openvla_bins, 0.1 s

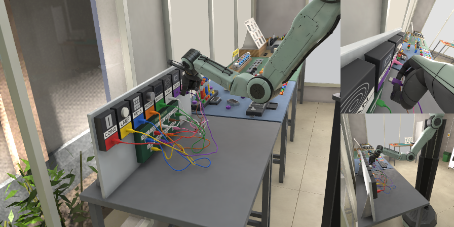R 75 -94 1570, -22 83 51, 43 -39 82, 3, tips 23 40 129, 25 69 131, 8 54 75, -13 52 67. Base. Camera 1550, -8 -93 -36

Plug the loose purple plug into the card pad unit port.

128 128 128 128 128 128 0 128 128 128 128 128 128 128 128 128 128 128 128 128 128 128
